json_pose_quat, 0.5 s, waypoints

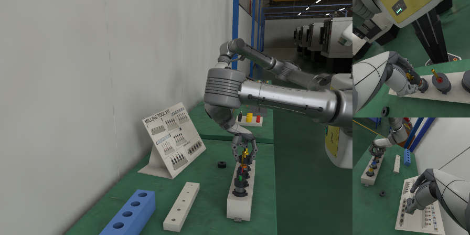R 587 -388 354, 0 0 -100, 40 92 0, 8, tips 17 34 123, 18 68 124, 7 47 80, -11 43 71. L 428 -14 157, 0 0 -100, 88 47 0, 34, tips 15 -27 134, 26 -77 135, 7 -77 135, -11 -47 60. Base. Camera 341 1155 627, 29 -92 -25, -96 -29 -2
{"right": {"position": [0.587, -0.388, 0.354], "rotation": [0.000, -0.204, -0.979, -0.001], "gripper": 0.008, "thumb": [0.017, 0.034, 0.123], "index": [0.018, 0.068, 0.124], "middle": [0.007, 0.047, 0.080], "ring": [-0.011, 0.043, 0.071]}, "left": {"position": [0.428, -0.014, 0.157], "rotation": [0.001, -0.515, -0.857, -0.001], "gripper": 0.034, "thumb": [0.015, -0.027, 0.134], "index": [0.026, -0.077, 0.135], "middle": [0.007, -0.077, 0.135], "ring": [-0.011, -0.047, 0.060]}, "base": [0.000, 0.000, 0.000]}

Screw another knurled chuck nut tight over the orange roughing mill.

{"right": {"position": [0.587, -0.388, 0.355], "thumb": [0.017, 0.033, 0.123], "middle": [0.007, 0.047, 0.079]}, "left": {"position": [0.428, -0.014, 0.133], "rotation": [0.001, -0.444, -0.896, -0.001], "gripper": 0.019, "thumb": [0.015, -0.046, 0.129], "index": [0.025, -0.067, 0.133], "middle": [0.006, -0.068, 0.132], "ring": [-0.011, -0.046, 0.060]}, "base": [0.000, 0.000, 0.001]}
